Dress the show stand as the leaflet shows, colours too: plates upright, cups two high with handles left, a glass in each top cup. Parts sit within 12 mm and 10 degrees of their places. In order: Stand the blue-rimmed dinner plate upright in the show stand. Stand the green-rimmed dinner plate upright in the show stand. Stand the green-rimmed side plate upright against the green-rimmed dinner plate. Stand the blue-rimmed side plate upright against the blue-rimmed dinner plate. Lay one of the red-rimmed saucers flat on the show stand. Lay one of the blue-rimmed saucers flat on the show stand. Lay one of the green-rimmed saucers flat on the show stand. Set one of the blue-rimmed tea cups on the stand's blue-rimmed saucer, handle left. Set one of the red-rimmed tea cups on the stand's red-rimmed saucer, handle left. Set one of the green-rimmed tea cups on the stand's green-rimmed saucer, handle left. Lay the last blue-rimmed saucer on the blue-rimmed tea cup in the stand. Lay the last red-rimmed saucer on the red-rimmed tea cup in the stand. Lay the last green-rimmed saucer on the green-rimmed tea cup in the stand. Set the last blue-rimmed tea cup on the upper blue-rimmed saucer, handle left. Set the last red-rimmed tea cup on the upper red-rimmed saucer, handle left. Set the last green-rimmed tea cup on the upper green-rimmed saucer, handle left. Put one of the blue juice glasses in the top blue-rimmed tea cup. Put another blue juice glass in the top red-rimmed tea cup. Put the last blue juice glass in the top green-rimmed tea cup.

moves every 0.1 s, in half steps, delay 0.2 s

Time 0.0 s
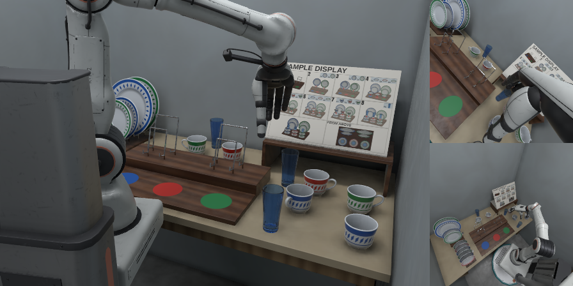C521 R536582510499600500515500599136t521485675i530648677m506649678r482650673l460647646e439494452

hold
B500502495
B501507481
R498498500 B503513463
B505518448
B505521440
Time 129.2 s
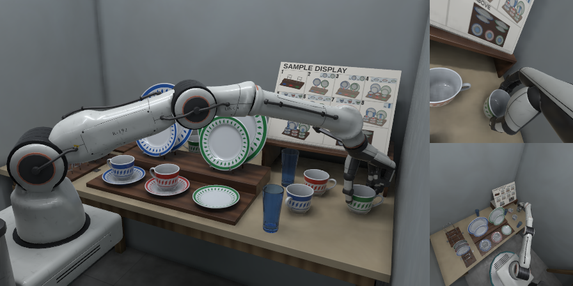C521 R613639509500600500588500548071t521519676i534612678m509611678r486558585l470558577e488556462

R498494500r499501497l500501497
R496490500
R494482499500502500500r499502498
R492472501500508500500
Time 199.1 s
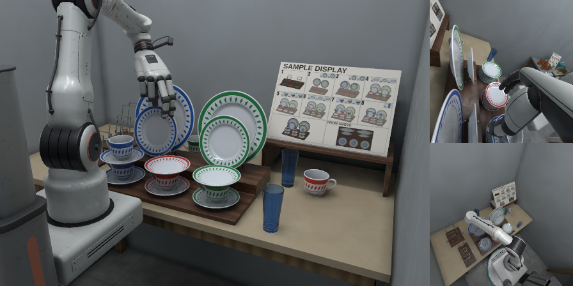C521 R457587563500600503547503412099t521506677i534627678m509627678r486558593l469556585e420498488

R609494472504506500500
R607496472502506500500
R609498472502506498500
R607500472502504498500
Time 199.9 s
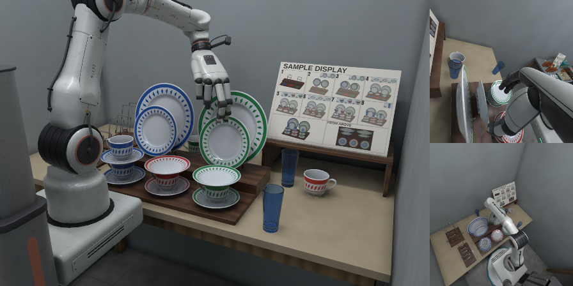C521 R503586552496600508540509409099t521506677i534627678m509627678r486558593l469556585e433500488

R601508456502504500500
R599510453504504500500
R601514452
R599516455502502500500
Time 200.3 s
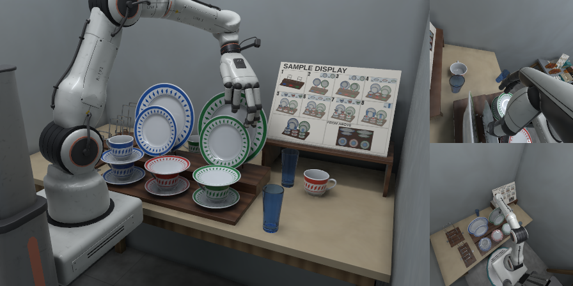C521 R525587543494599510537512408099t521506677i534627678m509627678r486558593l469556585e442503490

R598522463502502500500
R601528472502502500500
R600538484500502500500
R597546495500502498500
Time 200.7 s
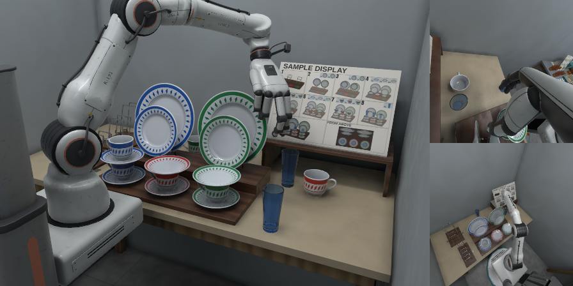C521 R547591534492599513535515407099t521506677i534627678m509627678r486558593l469556585e455509491

R592556505
R588562509502502496500
R579572512504502496500
R569578513505500494500
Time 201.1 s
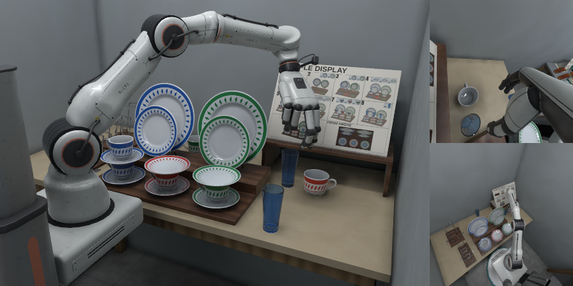C521 R568601532491599513534515407099t521506677i534627678m509627678r486558593l469556585e471523497

R553580515
R537576516505498494500
R521558512
R509534507
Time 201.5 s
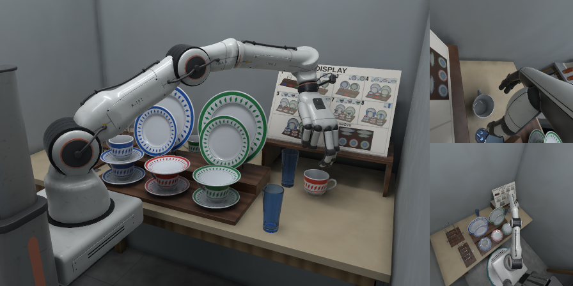C521 R583617535492599515533517407099t521506677i534627678m509627678r486558593l469556585e484542501

R501514506
hold
hold
hold
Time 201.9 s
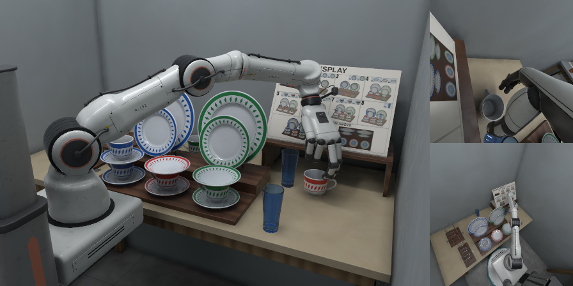C521 R586627536493598516534518408099t521506677i534627678m509627678r486558593l469556585e486547502

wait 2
R496498500
R494498499
hold
R496496500
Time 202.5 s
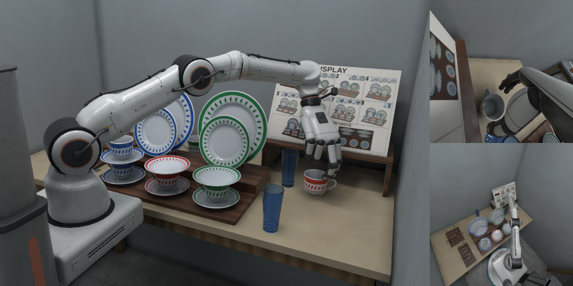C521 R586627537494598516534518408099t521506677i534627678m509627678r486558593l469556585e486547502

hold
hold
R498504500500498498500
R498510500
R498520502500498500500
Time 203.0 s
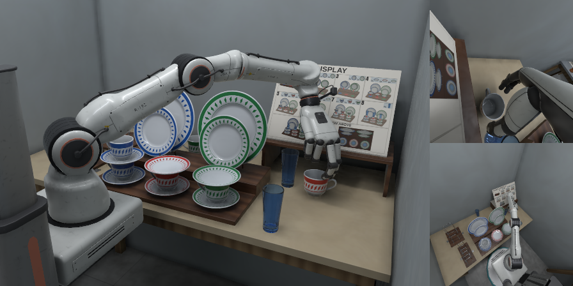C521 R586627537494598516534518408099t521506677i534627678m509627678r486558593l469556585e485546502

R496528504500498500500
R496532504
R498528502500498498500
R500526500
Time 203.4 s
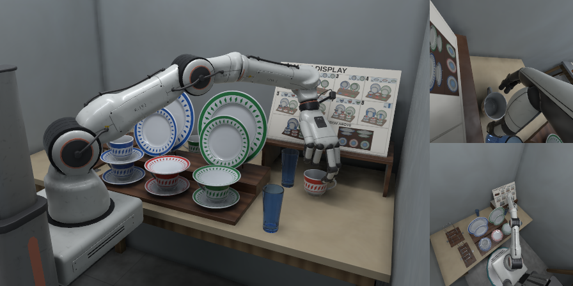C521 R586631537494598516536517408099t521506677i534627678m509627678r486558593l469556585e485547502

R498524498t500501500i500498500m500497500
R496518498t500507500i500492500m500492500
R496508498t500510500i500488500m500488500
R498500500t500510500i500488500m500488500
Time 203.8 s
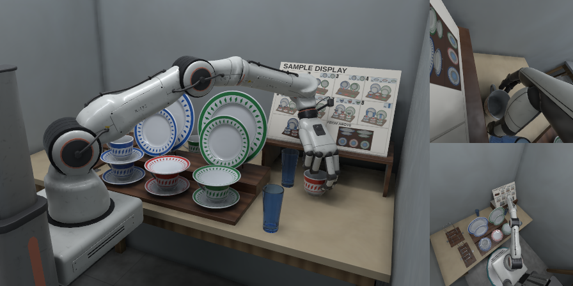C521 R586638538494599516537517409099t521506677i534626678m509626678r486558593l469556585e486548503

Rt500509500i500488500m500489500
Rt500509500i500495500m499500500
Rt500501500i499500500m500499500
Rt500507499i499498499m500497499r500500497l501500497
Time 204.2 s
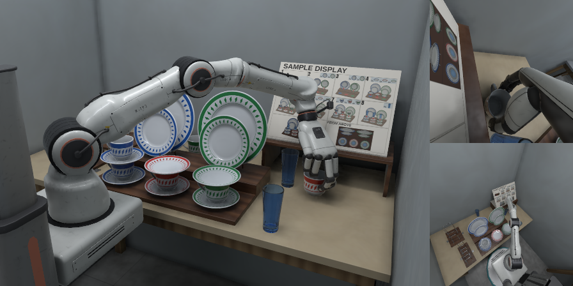C521 R586639537494599516537517409075t522516677i534612678m509613678r486558593l469556585e486548503

Rt501512499i499494499m500492498r500500496l501501496
Rt501513499i500493499r500500496
Rt501515498i500491499m500490498r500500496l501501496
Rr500500496
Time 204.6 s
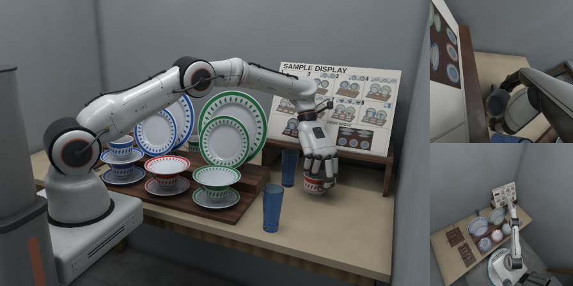C521 R586639538494599516537517409074t521518677i533612678m509613678r486558591l470556582e486548503

Rr500501496l501501497
Rr500501496l500501497
hold
Rt500515499r499501496l500501497
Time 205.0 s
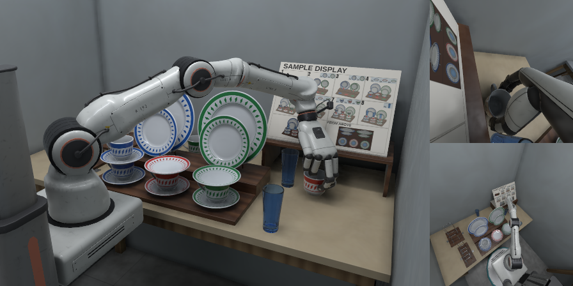C521 R586639538494599516537517409072t522518676i534611678m509612678r486558586l470557578e486548503

R498492500
R498486498r499501497l500501497
R501474494502494502500
R501462488502488502500r500502498
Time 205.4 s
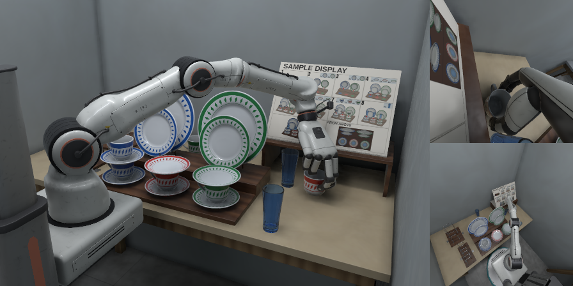C521 R586639538494599516537517409072t522518676i534611678m509612678r486559582l469559574e486548503

R502450480502480502500
R501444474502472502500
R495444471502464502500
R487448473502462502500
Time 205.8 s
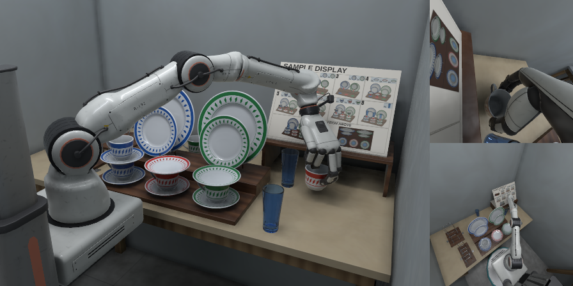C521 R586632536491598516544519412072t521518676i534611678m509612678r486560579l469559572e485543500

R476450474502462502500
R468452477502464502500
R458456482502464500500
R451460485502462500500
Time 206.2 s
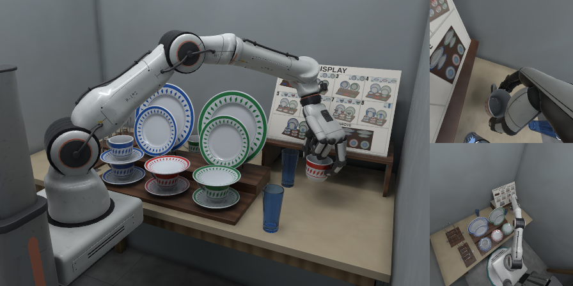C521 R584621530485598515566521428072t521518676i534611678m509612678r486561579l469559572e478528493

R445464487502462500500
R443468490500464500500
R438470492500464500500
R436470496502462500500
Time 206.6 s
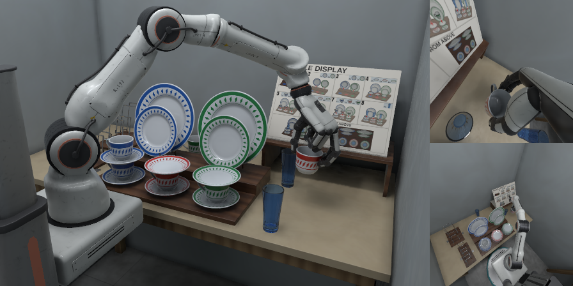C521 R574613526481597511584522450072t521518676i534611678m509612678r486561579l469559572e467514486

R436472496502462502500
R436474496500462502500
R436476498500464502500
R436476500500462500500
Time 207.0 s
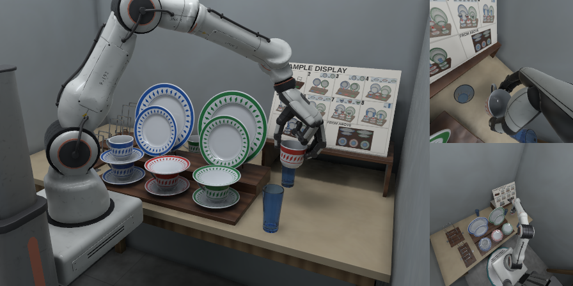C521 R561608525478597506595522476072t521518676i534611678m509612678r486561579l469559572e454505480

R438476500498462500500
R438478498498462502500
R436480498500464502500
R436480498500464502500
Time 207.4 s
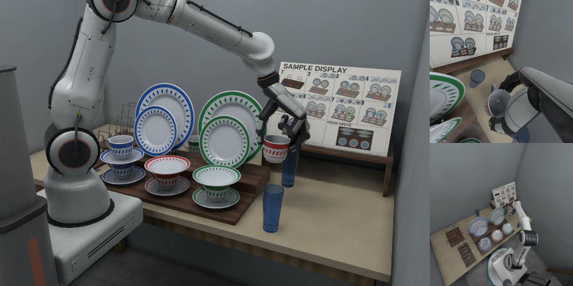C521 R547603524479598498598521504072t521518676i534611678m509612678r486561579l469559572e441499474

R434482498500462504500
R434486498500462504500
R430488497500462502500
R428490497502464502500
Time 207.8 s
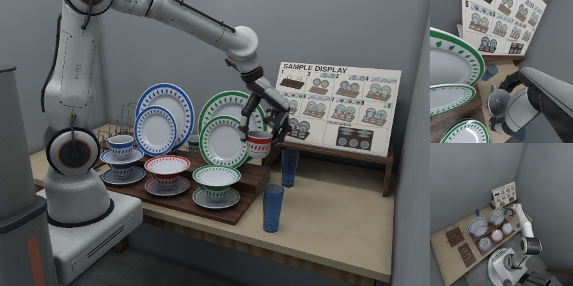C521 R534599524480598491592522531072t521518676i534611678m509612678r486561579l469559572e430495469

R426494499502462502500
R428498499502462502500
R428500501504462502500t502515499i499491499
R427504505504462502500
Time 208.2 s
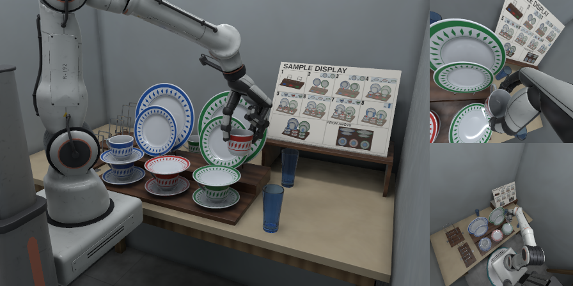C521 R519597523484598486580522556072t521518676i534611678m509612678r486561579l469559572e419494463

R427506507502464502500
R429508509502464502500
R430508513502462502500
R432510516502462504500
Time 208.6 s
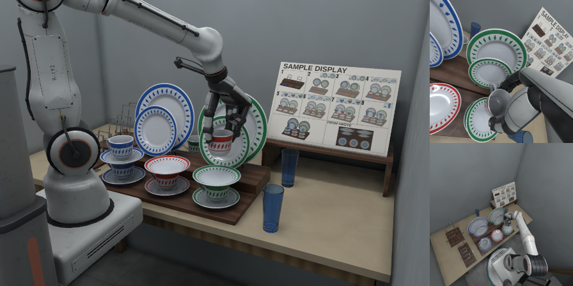C521 R503598523489598483561520577072t522518676i534611678m509611678r486561579l469559572e409494457

R434510518502462504500
R434512518502462504500
R436512518502462504500
R436512516502462504500
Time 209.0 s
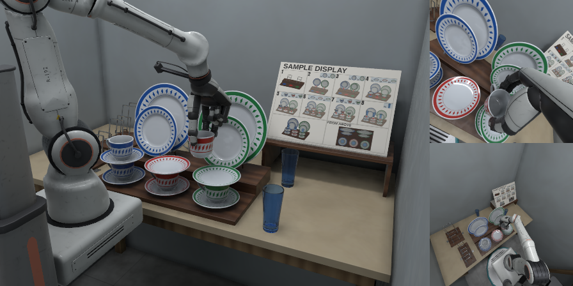C521 R489601526494598481537519591072t522518676i534611678m509611678r486561579l469559572e404495454

R440510516502464504500
R440512514502464504500t500515499
R445512513502462502500
R449510511502462502500
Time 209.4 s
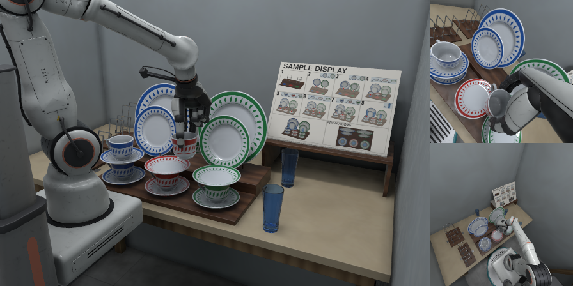C521 R476603530499598481509519598072t522518676i534611678m509611678r486561579l469559572e402495451

R455508510502466504500
R463508506502470504500
R476506504500478502500
R484504502500486502500
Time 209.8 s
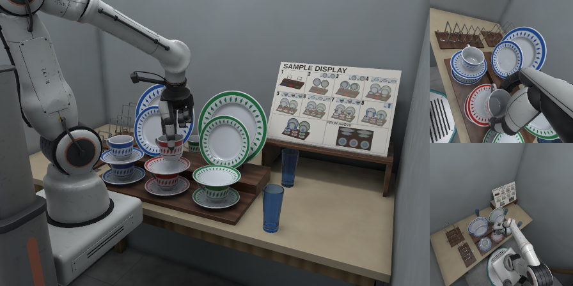C521 R465606532504598482482518597072t522518676i534611678m509611678r486561579l469559572e402495449

hold
hold
hold
hold
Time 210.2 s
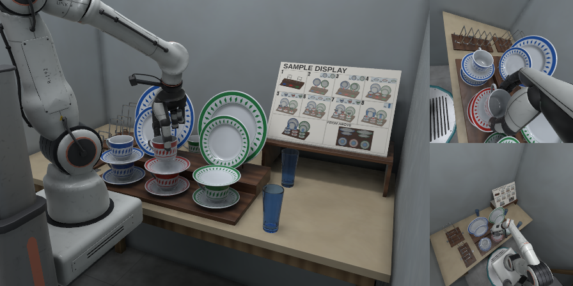C521 R461607533506598483470518594072t522518676i534611678m509611678r486561579l469559572e403495449

hold
R502500500
hold
hold
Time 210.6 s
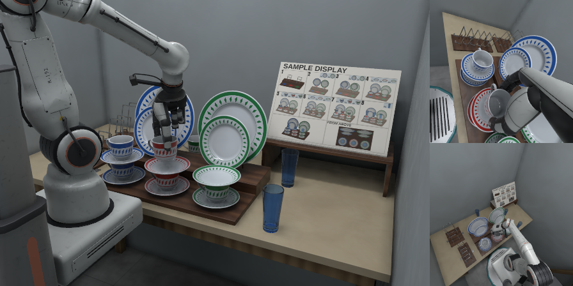C521 R461607533505598483470518594072t522518676i534611678m509611678r486561579l469559572e403495450

hold
R502510500502500500500
R504522500
R506530499502498502500
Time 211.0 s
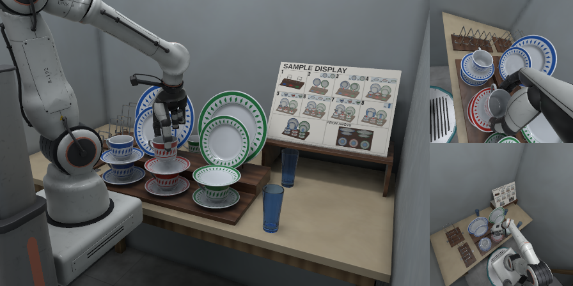C521 R461607533505598483470518594072t522518676i534611678m509611678r486561579l469559572e403495450

R504532500t499511500i499494500m500493499
R502524500502500500500t500504500i500498500m500498500
R502512500t501500500i500501500m500501500
Rt501499500i500501500m500501500
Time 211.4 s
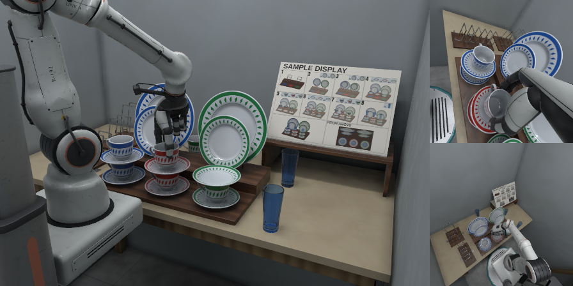C521 R462614533504599484469516594073t521517677i534611678m509611678r486561579l469559572e407494453

R500502498t500499500i500502500m500502500
Rt500498500i500503500m500503500
Rt500495500i500507500m500507500r500499502l500499502
Rt500490500i500512500m500511500r500496504
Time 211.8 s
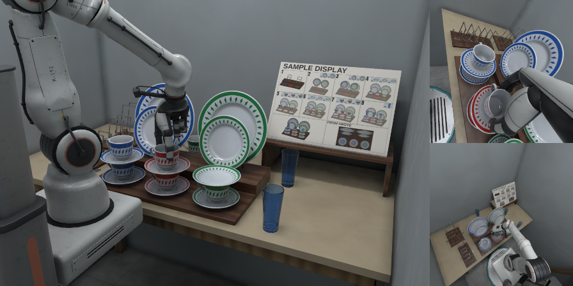C521 R462615533505599485470516594077t522515677i534613678m509613678r486561579l469559572e407494454

Rt499493500m500509500r500498508l501497507
Rt499497500r500499506l501499504
R500498500r500500504l502497505
R500492500r500500503l501498504
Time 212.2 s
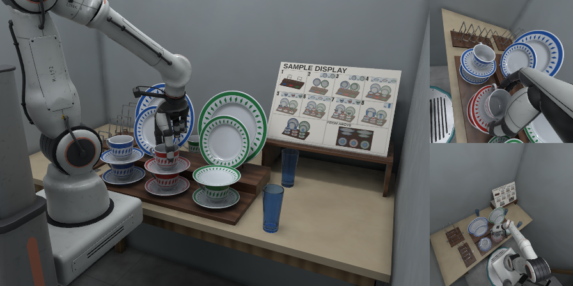C521 R462615533505599485470516594097t522507677i534625678m509624678r486558586l469557577e407494454

R500484500r500500503
R500472498r500500503l500500502
R500458498r500500503l500500502
R500448500498502500500r500500503l500501502
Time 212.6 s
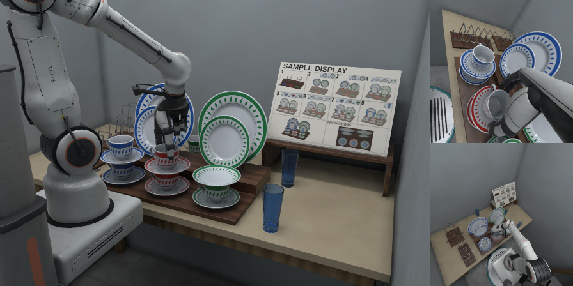C521 R462613533505599485470516594097t521507677i534625678m509625678r486557590l470555582e406494453

R500446502498504502500t500499500i499502500m500502500
R503450506495508506500
R505456511493516509500i500501500
R508462519491524511500
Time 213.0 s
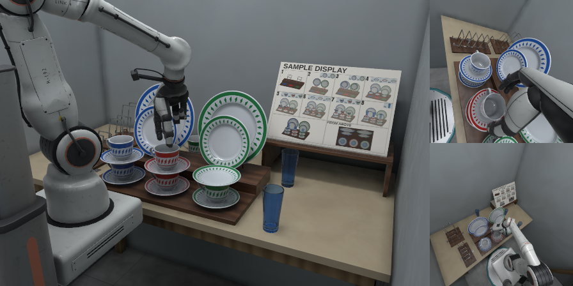C521 R462602533504599484472516595099t521506677i534626678m509626678r486557593l470555584e402495449

R508466523490528515500
R509470527490530517500
R511470529488532517500
R511470531488534515500
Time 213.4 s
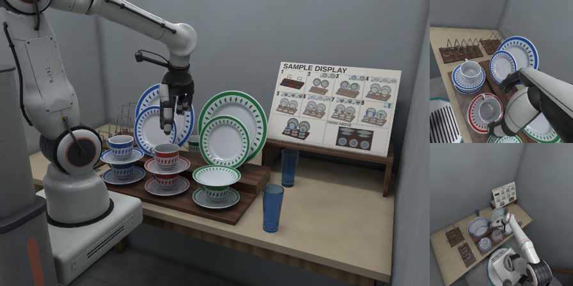C521 R463594537491597478487521597099t521506677i534627678m509627678r486557593l470555584e405495451

R509470533488534515500
R509470535490532515500
R511470535490532515500
R511470535488532515500
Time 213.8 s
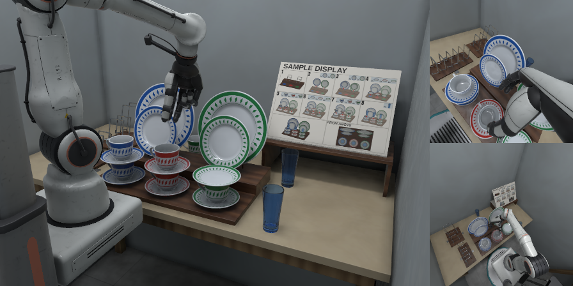C521 R464587544473593474509529595099t521506677i534627678m509627678r486557593l470555584e411494457

R511470535488532515500
R513472535490532515500
R513472535490532515500
R513472535488534515500
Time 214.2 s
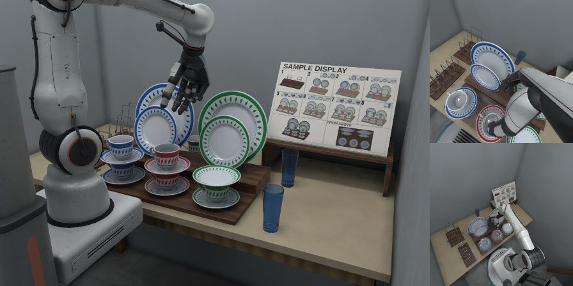C521 R465580552456586475527539588099t521506677i534627678m509627678r486557593l470555584e417494463

R511474535488534515500
R511476533490532515500
R513476533490532515500
R513476533488532515500
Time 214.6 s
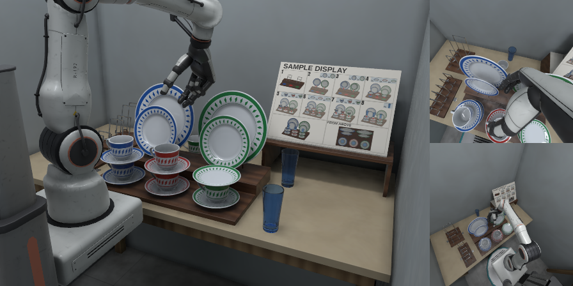C521 R467574560441578481543551575099t521506677i534627678m509627678r486557593l470555584e423494469

R513478535488532515500
R513482535488532515500
R513484535488532515500
R512486537488532515500
